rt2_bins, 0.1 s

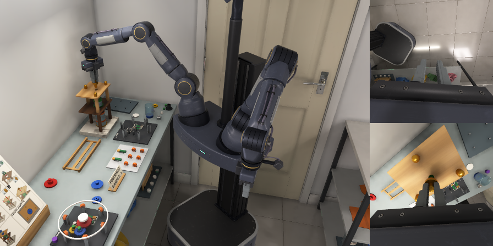R 346 -663 327, 0 0 -100, -99 -15 0, 11. L 321 440 326, 0 0 -100, 86 50 0, 22. Base. Camera 1022 936 1165, -53 -64 -56, -77 63 2

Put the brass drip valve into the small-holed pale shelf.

0 127 128 125 128 128 128 255 128 128 128 128 128 128 205 128 128 128
